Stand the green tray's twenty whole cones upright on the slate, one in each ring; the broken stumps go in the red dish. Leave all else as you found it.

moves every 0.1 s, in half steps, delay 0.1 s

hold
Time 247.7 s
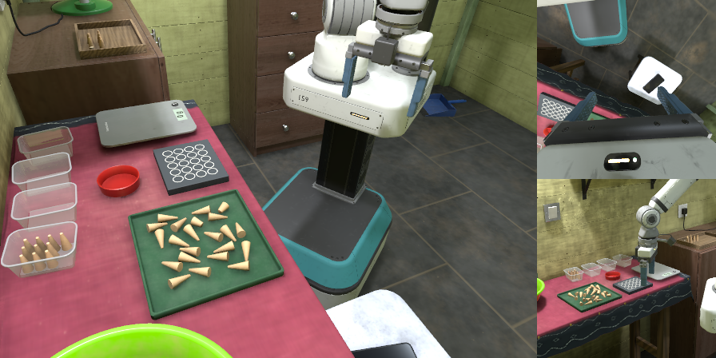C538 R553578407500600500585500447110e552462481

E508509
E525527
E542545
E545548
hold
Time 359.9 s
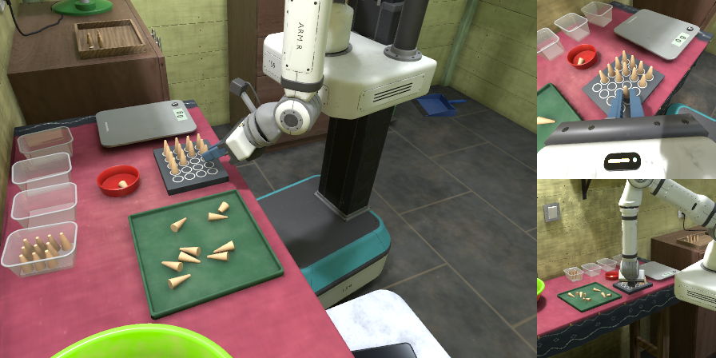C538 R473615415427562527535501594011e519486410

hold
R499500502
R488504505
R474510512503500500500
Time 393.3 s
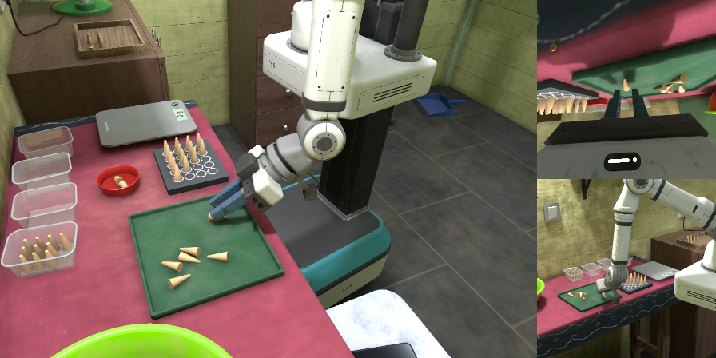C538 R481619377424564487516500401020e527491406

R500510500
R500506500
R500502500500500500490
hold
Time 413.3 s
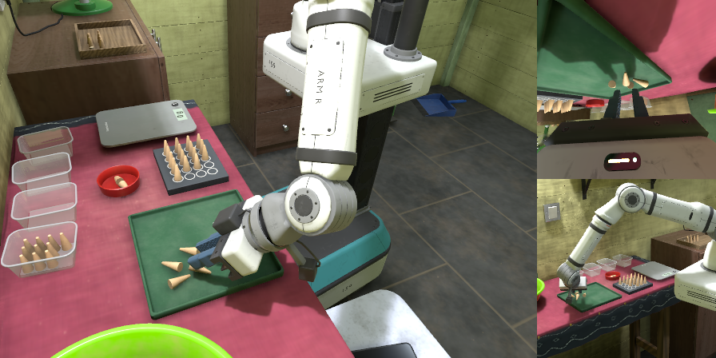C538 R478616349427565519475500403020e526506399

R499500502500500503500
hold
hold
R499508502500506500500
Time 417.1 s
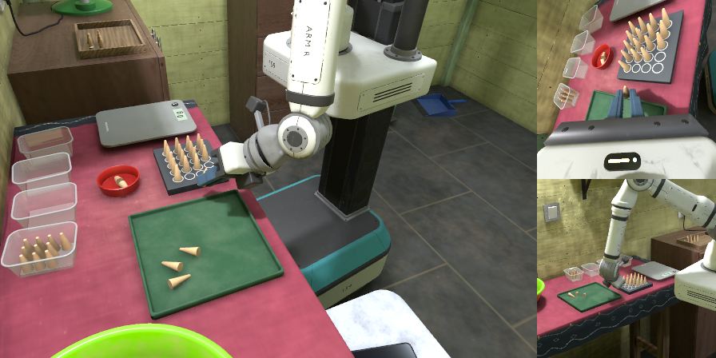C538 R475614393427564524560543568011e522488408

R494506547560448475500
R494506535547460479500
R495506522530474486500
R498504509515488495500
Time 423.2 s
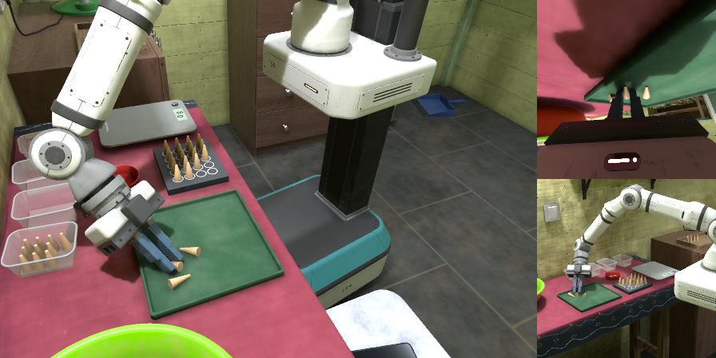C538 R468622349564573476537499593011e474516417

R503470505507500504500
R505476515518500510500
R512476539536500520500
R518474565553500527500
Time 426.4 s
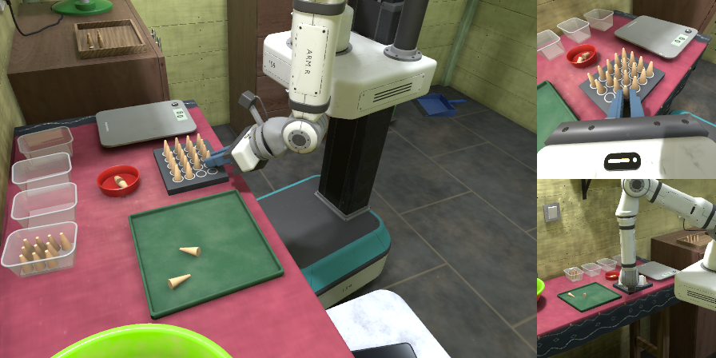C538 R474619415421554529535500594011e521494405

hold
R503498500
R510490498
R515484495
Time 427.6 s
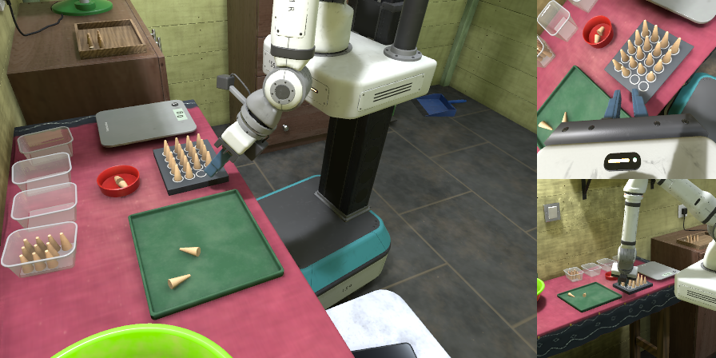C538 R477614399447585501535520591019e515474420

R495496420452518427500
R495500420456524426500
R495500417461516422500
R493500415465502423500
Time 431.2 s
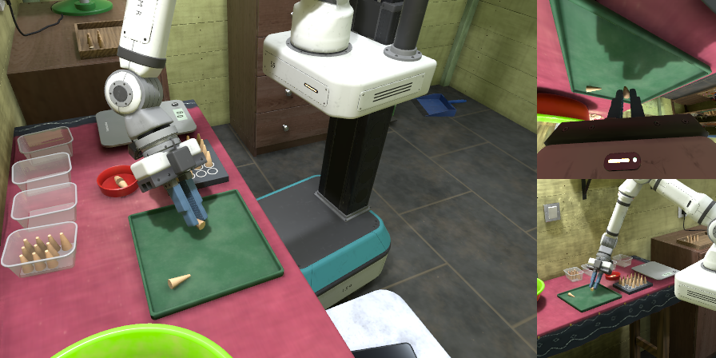C538 R476615369538581455562514577011e480488427

R509494582536512575500
R511496580540488576500
R509500579544472574500
R509502576551468575500
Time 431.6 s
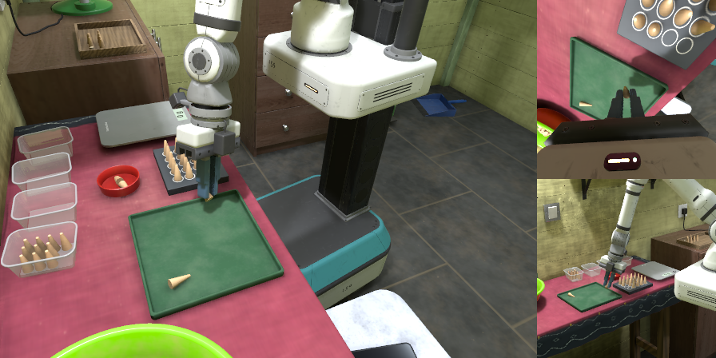C538 R478614384490596475554527580011e498472430

R508504577557476575500
R506506570561488573500
R502508562561500567500
R501508545551506551500
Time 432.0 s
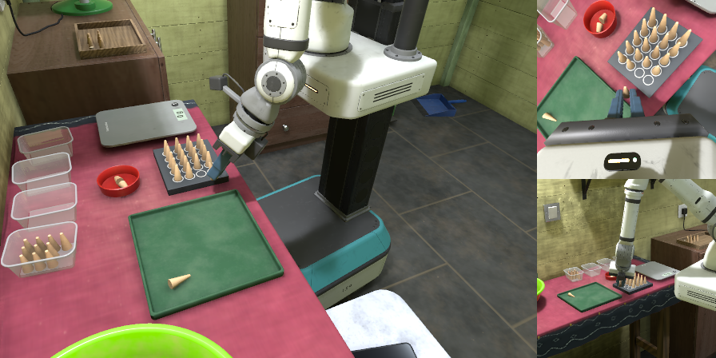C538 R479614400445583506532514594011e515473421

R501510527535508535500
R498506512519506518500
hold
R500500500502500501500
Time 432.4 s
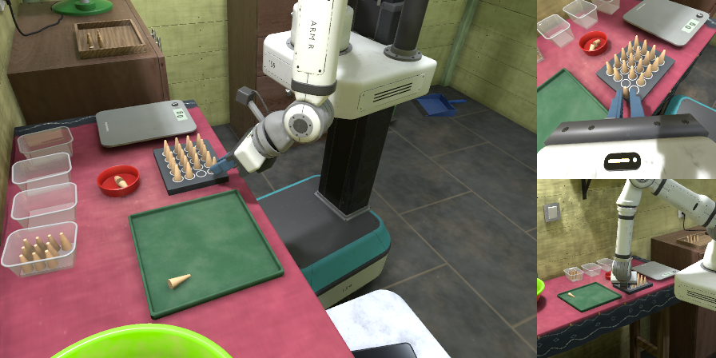C538 R479615405429566526535500594011e523485410

R500502500
hold
R492504501
R476506506
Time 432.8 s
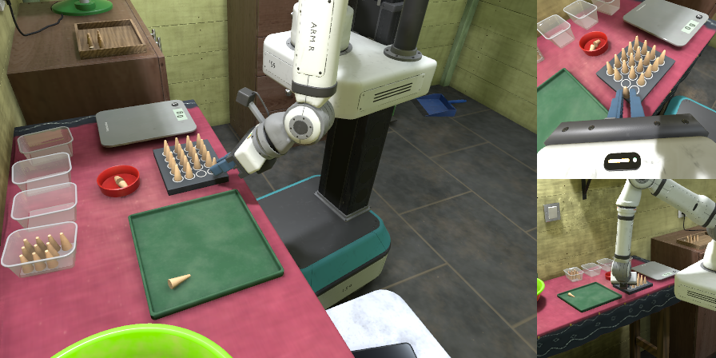C538 R479616405429566526534500594011e523486409

R465512510
R467514511
R474512509499500502500
R485510505
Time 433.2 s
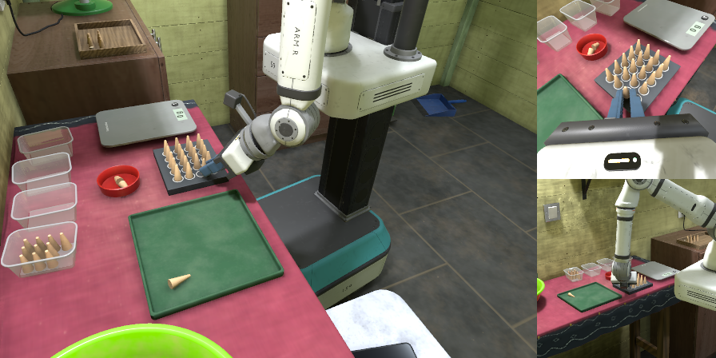C538 R473618407429566526534500594011e518488409

R492508503
hold
R500502500500500500508
hold
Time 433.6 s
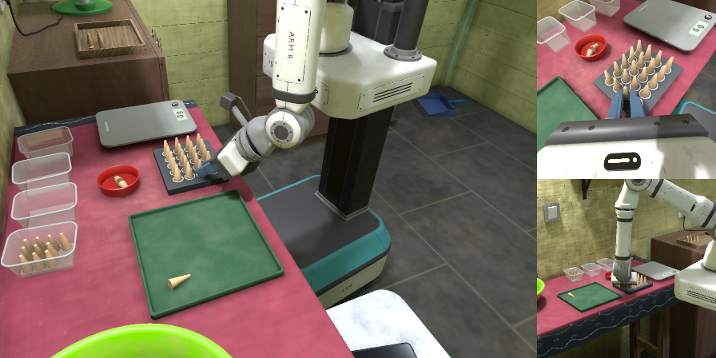C538 R471619407429565526535501594011e516489408

hold
hold
R504496498
R512488495
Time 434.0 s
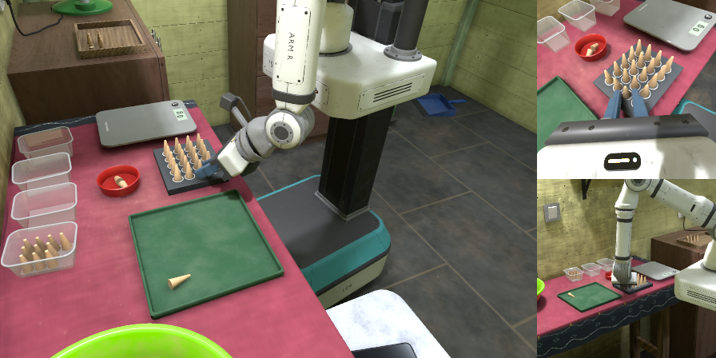C538 R471619407429565526535501594019e516489408

R516482490497500500500
R514482483493500502500
R507486470478506505500
R504490443454516508500
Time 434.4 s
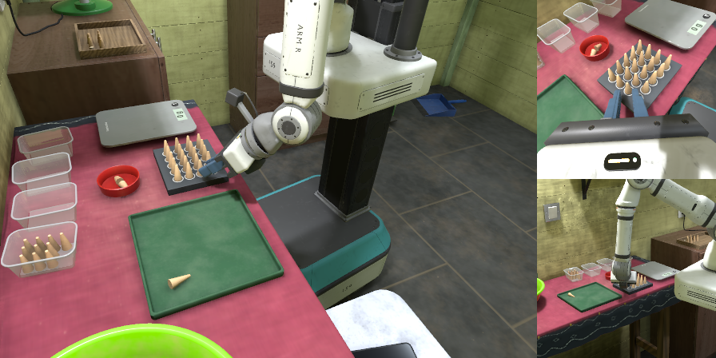C538 R474616405428566524535504594019e519487409

R501492425431526510500
R499492415417534508500
R497494411410540504500
R496496410408542497500
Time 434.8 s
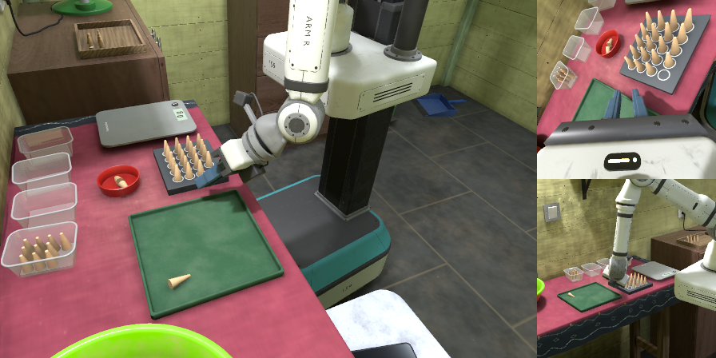C538 R474615390427569505550548573019e521485411

R494498411409544493500
R491496411409546486500
R494498411411548482500
R493500410411548474500
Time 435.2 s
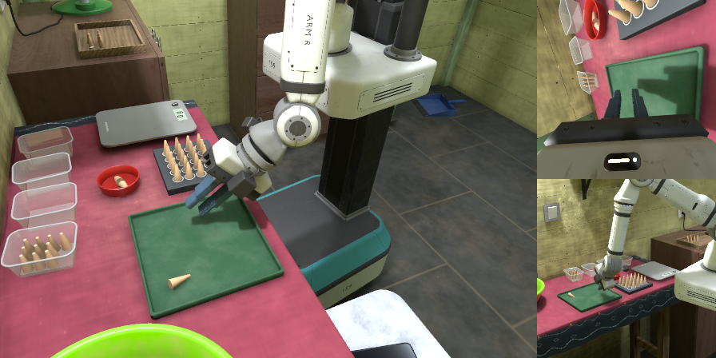C538 R473614372430569483568572514019e520485411

R494502411412546470500
R491502411416546466500
R492504414419548463500
R492506420423548458500
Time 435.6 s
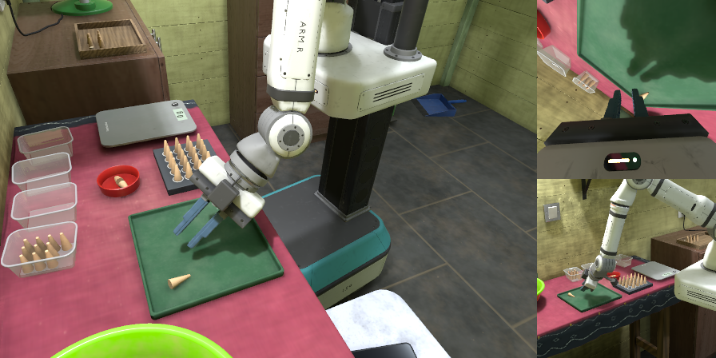C538 R471615354436568465575546453019e517488409

R495510435434542460500
R495510456453530468500
R497508476473518479500
R499504492
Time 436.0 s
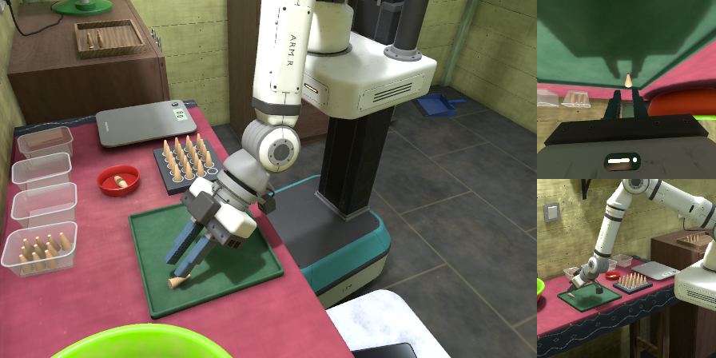C538 R470617342442567454565504424019e514492407

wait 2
R500500500
hold
R500506500
R503514500499498502500
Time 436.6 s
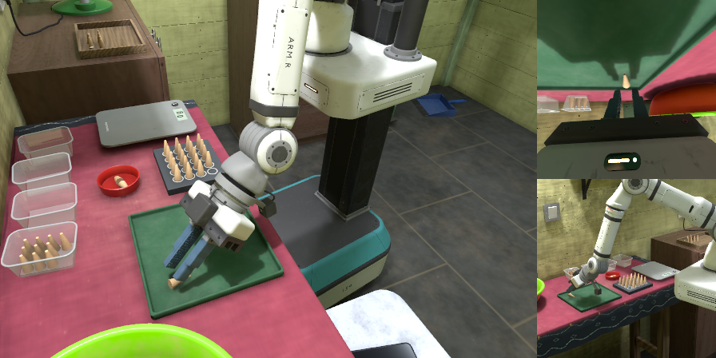C538 R470617341443567453564500423019e513493407

R503520500
R502520501
R500516500
R499512502
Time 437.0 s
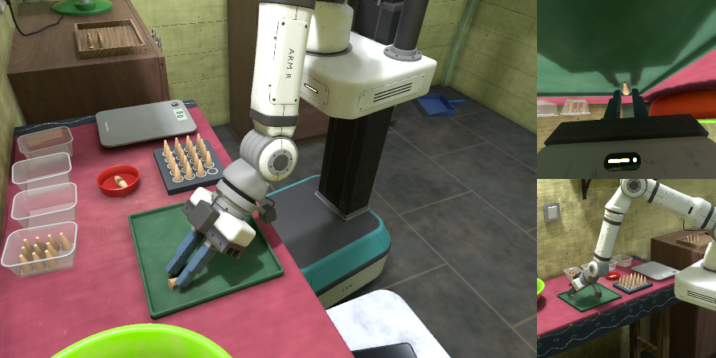C538 R471621341443567452565500424019e513496406

R500506500
R500502500500500500490
R500500500
hold
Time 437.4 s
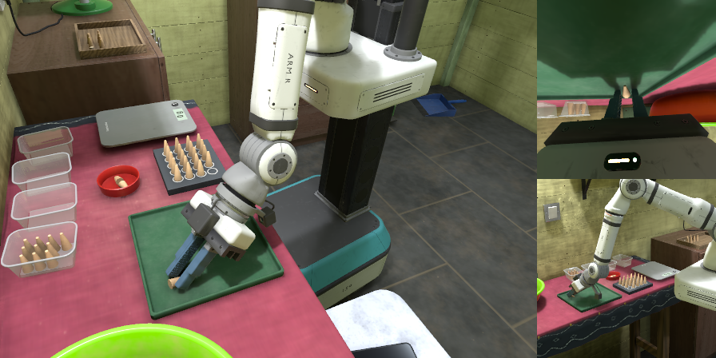C538 R470622341443566452565500424013e513497405

hold
hold
R500490500500500500497
R500478503
R502472510506496505500
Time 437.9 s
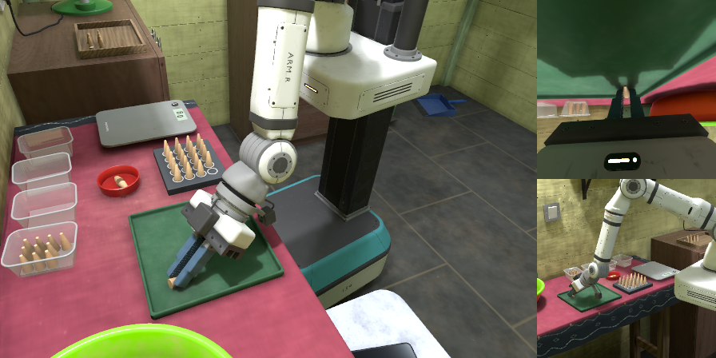C538 R470621341443566452565500424011e513497405

R504478520518488513500
R510484540538476527500
R516484564555466537500
R521484583568458540500
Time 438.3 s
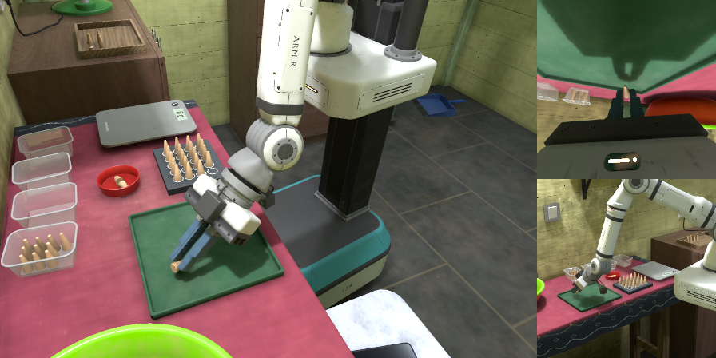C538 R472617347440567457571521433011e515492407

R521488589575456538500
R520492591581456535500
R521494589583456532500
R523496590584456527500
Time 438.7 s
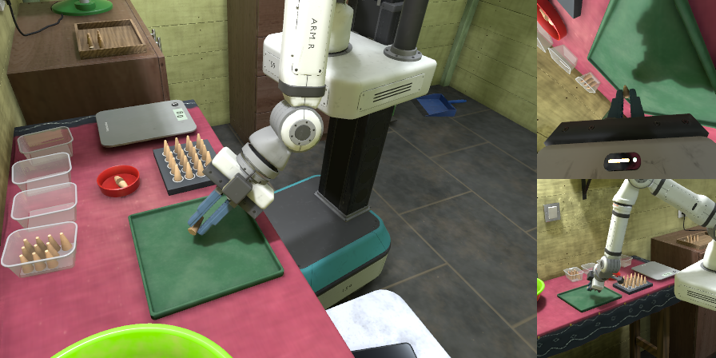C538 R476614365433569473574564479011e520486410

R520496591586458523500
R520498591588458517500
R519498592589458513500
R519500592591460507500
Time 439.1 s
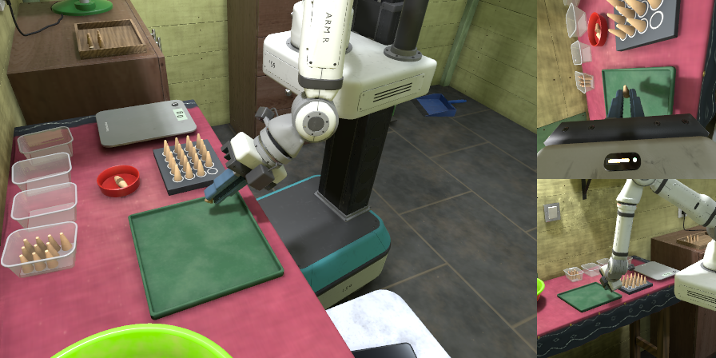C538 R480614383428569493561568541011e525483411

R519500589591462501500
R517504585590464496500
R512506578586466492500
R506508558569476490500
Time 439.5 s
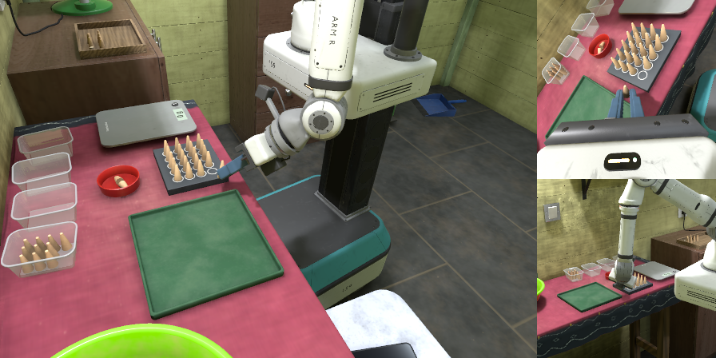C538 R484614400426566515542527586011e528484410

R501506535546486492500
R499504517522494495500
R499502507
hold
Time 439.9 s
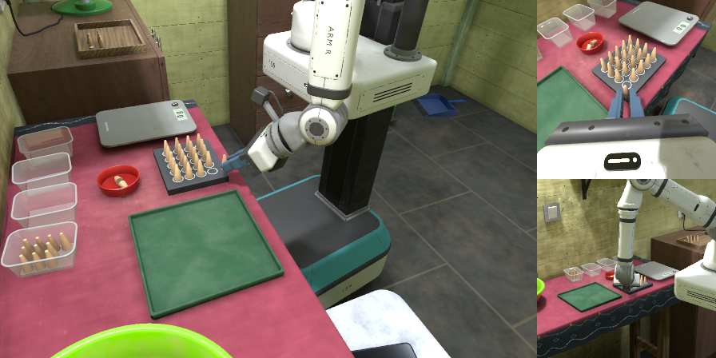C538 R484615407427563527534500594011e528487408

hold
hold
R486504504
R474510509
R468514512499500502500
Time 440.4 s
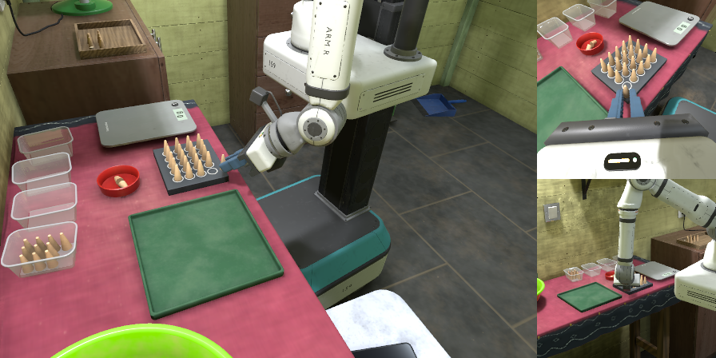C538 R482616408427563527535500594011e527487408

R472514511
R481510507
R489510504
R496506502
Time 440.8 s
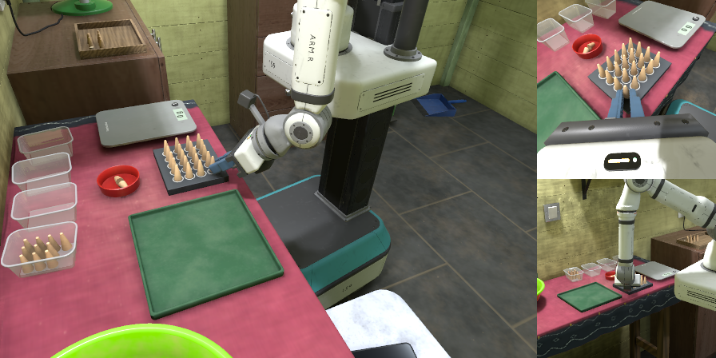C538 R477618409427563526535501594011e523489407

R500504500500500500506
R500500500
hold
hold
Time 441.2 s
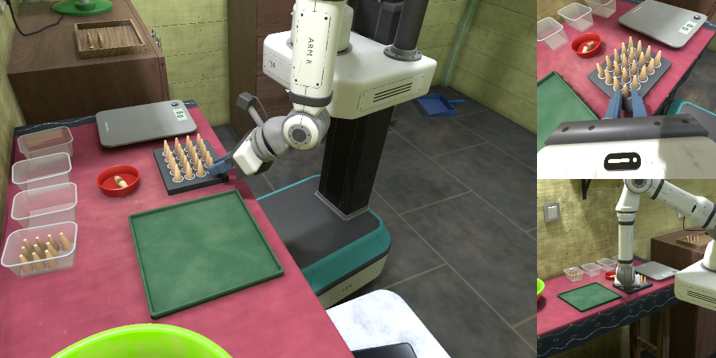C538 R477619410427563526535501594017e522490407

R503498500
R510490498
R517480496
R522470495499498502500
R529458496499496502540
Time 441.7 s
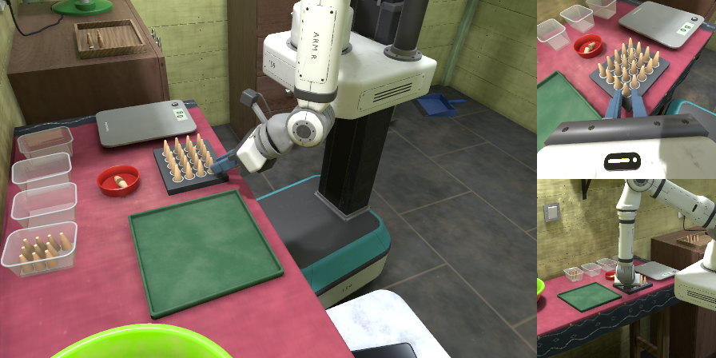C538 R479617409427563526534501594017e524488408

R545426496500494503540
R561394499502496501540
R567378505502500501540
R562384508501504498540
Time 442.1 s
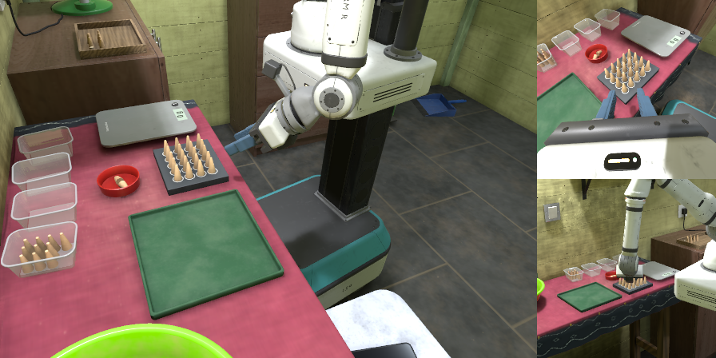C538 R489600408425562524531502595042e532476416

R546414505501506498534
R529444503500506497500
R513476500
R504492501
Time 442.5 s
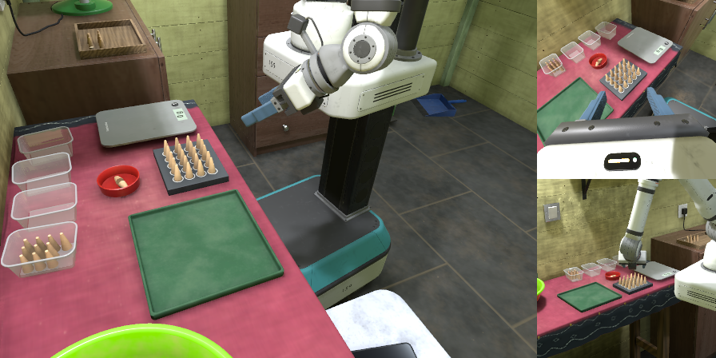C538 R497585409427563526534501594078e538463430

hold
hold
hold
hold
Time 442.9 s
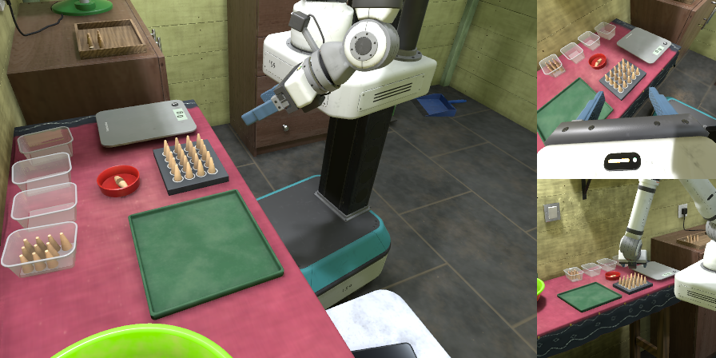C538 R498584410427563526535501594080e539462431

hold
hold
hold
hold
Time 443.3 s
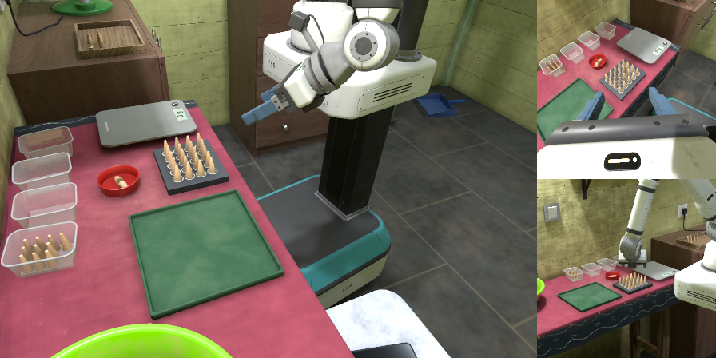C538 R498584410427563526535501594080e539462431

hold
hold
hold
hold
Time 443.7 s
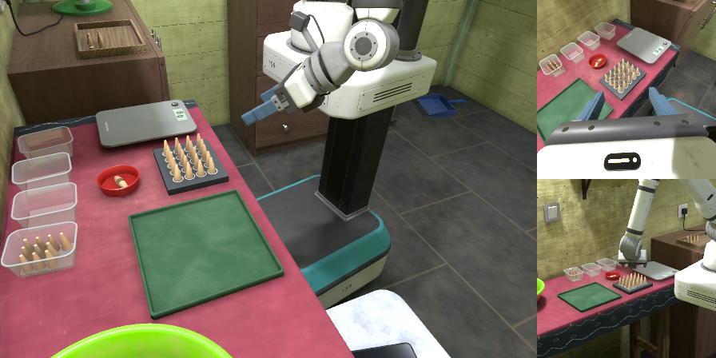C538 R498584410427563526535501594080e539462431

done
